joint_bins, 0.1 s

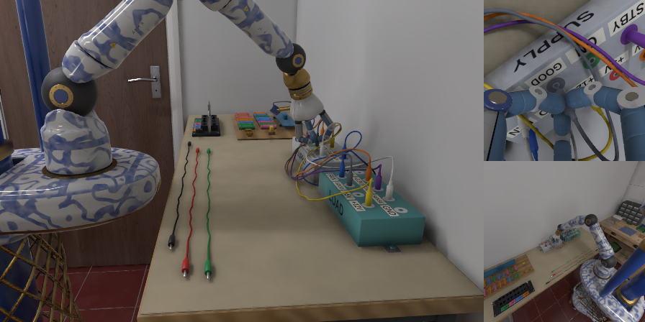R joints 2 40 19 91 -9 27 -11, 653 162 934, 37 22 -90, 78 45 43, 6, tips 0 -8 130, 11 4 133, -13 5 133. Torso joints 539. Base. Camera 361 -862 1215, 8 95 -31, 100 -8 0

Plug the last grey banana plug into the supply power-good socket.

126 130 127 122 127 137 129 0 128 129 128 128 128 128 128 128 128 128 128 128 128
